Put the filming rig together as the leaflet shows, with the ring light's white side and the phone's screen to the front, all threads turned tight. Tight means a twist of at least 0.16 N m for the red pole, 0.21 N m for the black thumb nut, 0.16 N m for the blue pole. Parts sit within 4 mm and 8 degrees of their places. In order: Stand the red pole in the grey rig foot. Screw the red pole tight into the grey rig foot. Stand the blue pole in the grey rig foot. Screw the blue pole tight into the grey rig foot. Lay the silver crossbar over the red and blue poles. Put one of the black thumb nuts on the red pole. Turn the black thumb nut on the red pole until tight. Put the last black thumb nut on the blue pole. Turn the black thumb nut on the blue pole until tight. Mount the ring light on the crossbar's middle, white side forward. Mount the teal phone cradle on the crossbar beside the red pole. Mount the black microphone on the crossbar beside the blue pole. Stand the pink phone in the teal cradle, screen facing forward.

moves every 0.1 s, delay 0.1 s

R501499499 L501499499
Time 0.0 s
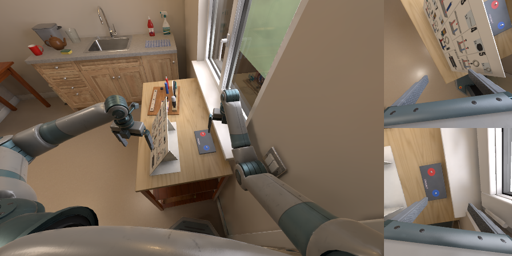C551 R541670376500600500599500484128e553631297 L430655345500600500599500484128e357595302 E508551

R498493502501500500500e520493508
R495489500e546486514
R494485497500500500500e548484515
R502499499500500500500
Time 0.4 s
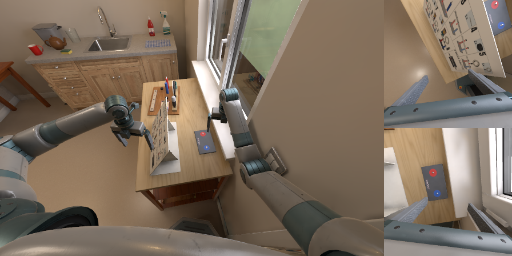C551 R541669377501600501599499484128e559630298 L430655346500600500599500484128e358595302 E508551

R499501498
hold
hold
hold
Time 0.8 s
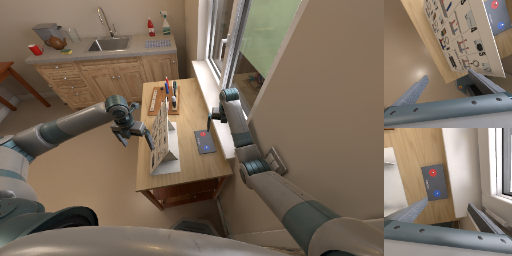C551 R540669377500600500599500484128e557630298 L430655346500600500599500484128e358595302 E508551

hold
E508500
E529501
E561503
E595504
E625506
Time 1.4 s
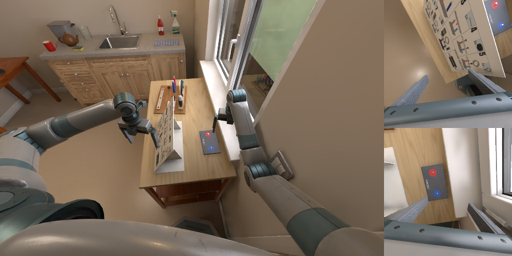C552 R559669369500600500596500471128e566630289 L446655353500600500596500471128e368595320 E516552

E646506
E656507
E655507
E642507
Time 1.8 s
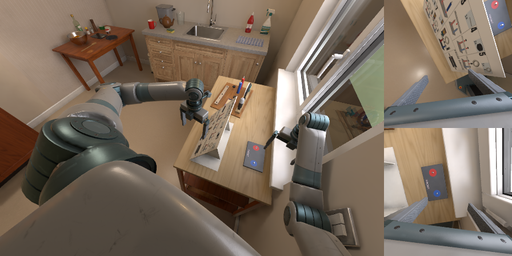C553 R625668311500600500564500423128e585630240 L522655360500600500563500423128e439594376 E550553

E619505
E586504
hold
hold
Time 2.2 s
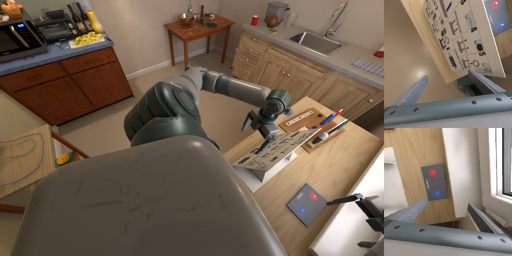C554 R646668242501600500520500402128e579629198 L578654334500600500520500402128e512594386 E577554

hold
hold
hold
hold
hold
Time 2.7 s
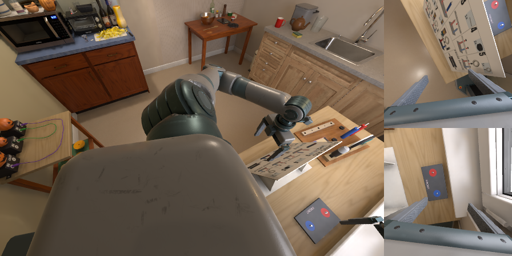C554 R647668235501600500515500401128e577629194 L583654329500600500515500401128e519594385 E580554

B499501499
B497506496
B493514489
B488523482
B483532475
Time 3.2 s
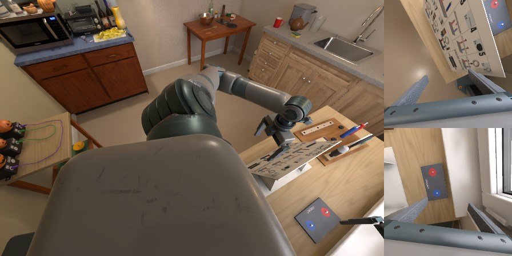C554 R646668235500600500515500401128e575629196 L582654330500600500515500401128e518593388 E580554

B479540469
B476548464
B474554459
B472559455
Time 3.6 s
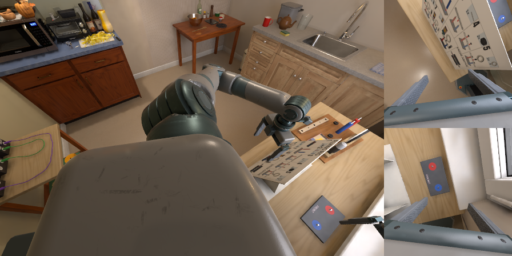C554 R646668235500600500515500401128e574629196 L583654330500600500515500401128e519594388 E580554

B470562451
B469565450
B469566449
B469566450
